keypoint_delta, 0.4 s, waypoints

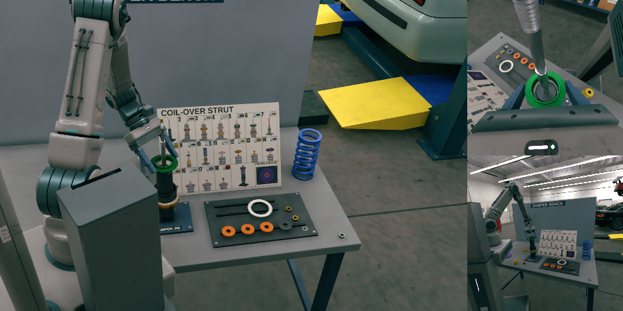R -154 813 993, 57 71 -42, -60 0 -80, 80. Base. Camera 1053, 4 62 79, 100 -6 0

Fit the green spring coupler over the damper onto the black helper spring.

R500541499497499496504499506 B500500500
